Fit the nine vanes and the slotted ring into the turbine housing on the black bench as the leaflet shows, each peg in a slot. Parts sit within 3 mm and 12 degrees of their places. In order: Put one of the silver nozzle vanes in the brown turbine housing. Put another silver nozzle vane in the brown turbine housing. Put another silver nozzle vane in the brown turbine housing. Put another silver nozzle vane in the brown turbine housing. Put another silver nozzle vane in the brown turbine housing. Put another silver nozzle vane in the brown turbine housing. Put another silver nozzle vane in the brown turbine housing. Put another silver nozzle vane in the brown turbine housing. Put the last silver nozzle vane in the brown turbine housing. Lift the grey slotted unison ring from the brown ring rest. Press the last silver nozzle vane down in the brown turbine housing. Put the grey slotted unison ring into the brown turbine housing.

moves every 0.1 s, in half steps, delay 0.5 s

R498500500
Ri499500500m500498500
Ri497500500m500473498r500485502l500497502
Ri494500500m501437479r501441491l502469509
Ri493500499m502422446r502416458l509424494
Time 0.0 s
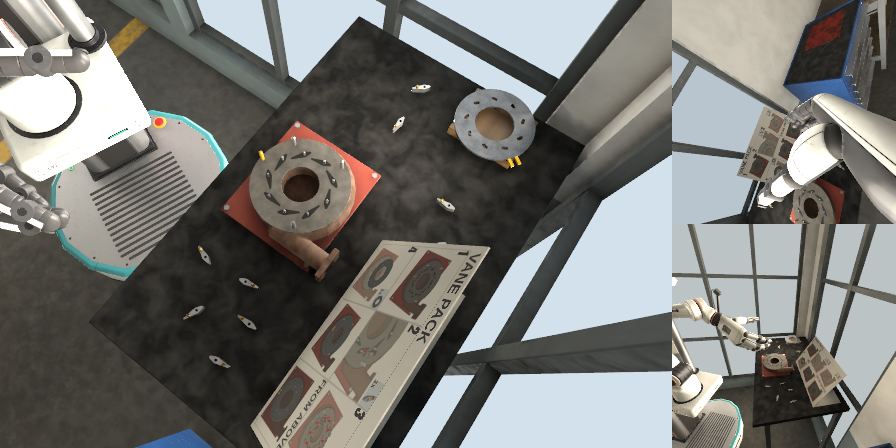C571 R431601308594532491478541411136t521485675i530648677m506649678r482650673l460647646e315596424

Rm503444439r503429424l511413454
Rm502477456r501467433l506445432
Rm501495483r501494465l502484452
Rm500498491r501500492l499503479
Rm500500494r501501498l501502495
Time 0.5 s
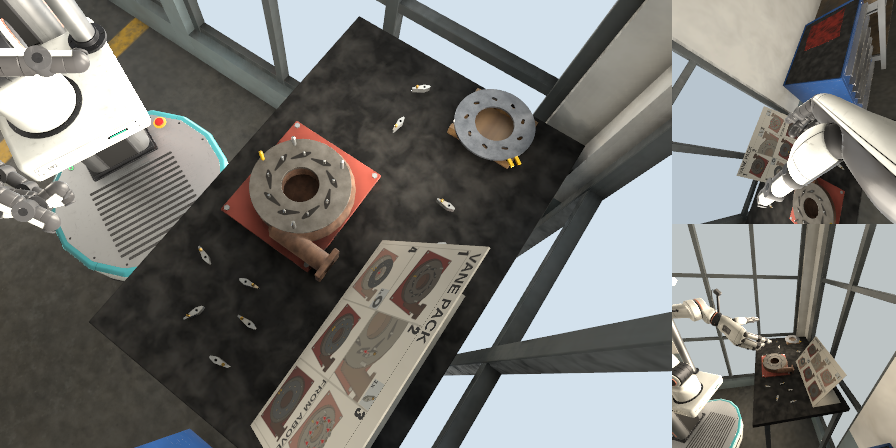C571 R431601308594532491478541412104t521484675i523646677m507573640r484573647l466589650e315596424

Rm500500495l501501496 B499504500
Rl501500498 B498515500
Rl500500498 B496530500
B494543500
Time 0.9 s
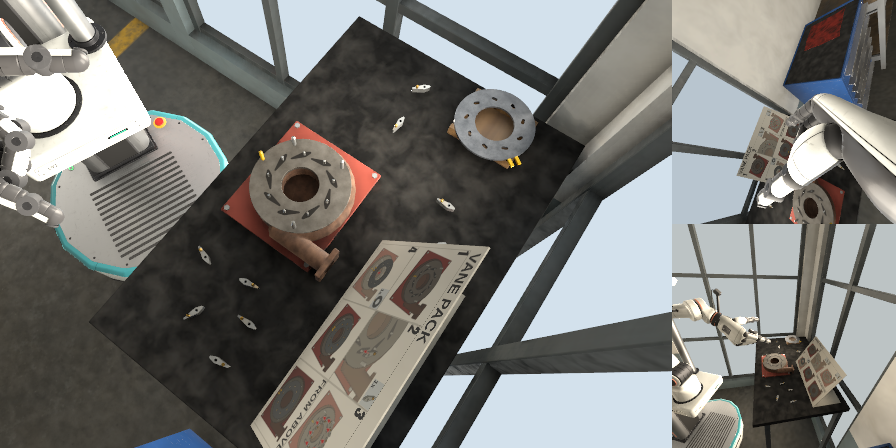C571 R431601308594532491478541412097t521484675i522643678m508561609r486557595l469555588e315596424

B492551500
B491556500
Rl501500500 B491557500
R500498500 B492554500
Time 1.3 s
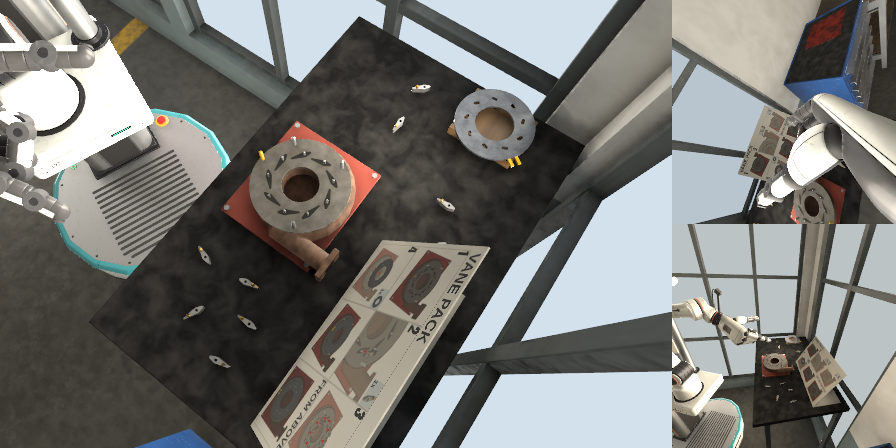C571 R438601313595531491478541412097t521484675i522643678m509562606r486557594l469556585e320596428

B493546500
B495535500
B497521500
hold
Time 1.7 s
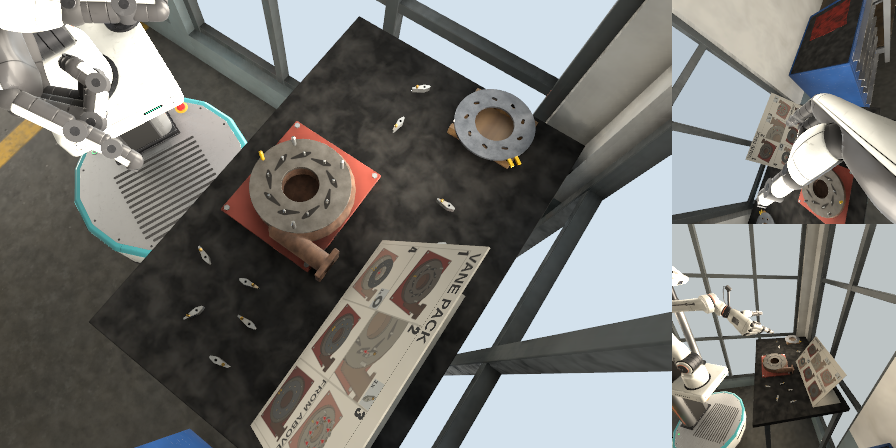C571 R454601328594532491478541411097t521484675i522643678m509562606r486557594l469556585e338596444

hold
hold
hold
hold
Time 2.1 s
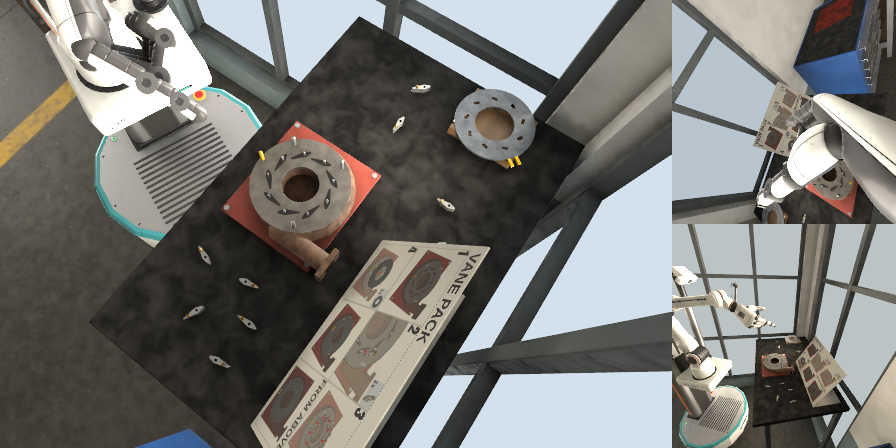C571 R467601339594532491478541411097t521484675i522643678m509562606r486557594l470556585e350596454

hold
hold
R499496504499500504500t500504501i499498500
R500494508500500508500t500509501i499492500
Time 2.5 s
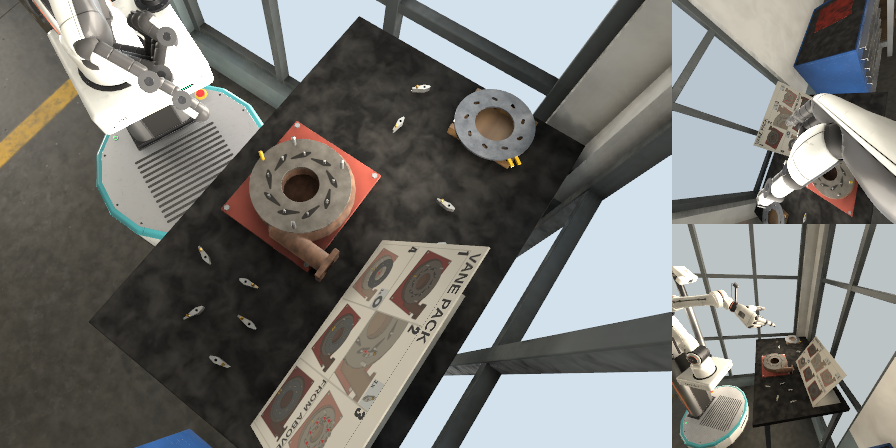C571 R467601338594532491478541412097t521484675i522643678m509562606r486557594l470556585e350596454

R501492515501502515500t500514501i500491500
R502494523502504521500t500513501i500493499
R504494531502504529500t500512500i500492499
R506496534501504535500t500512500i500490500
R505500536501506537500t500511500i500489500
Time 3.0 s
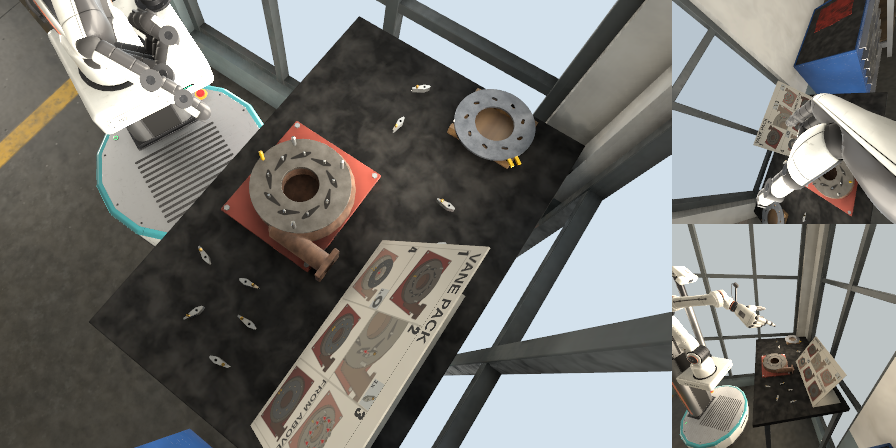C571 R467600339593534491476540411090t522489676i521638679m509562606r486557594l470556585e350596454

R505508536501506537500t500511500i500489500
R507520536501506537500t500510500i500489498
R509534536502506539500t500509498i500489491
R509552536503506537500t500509493i501488482
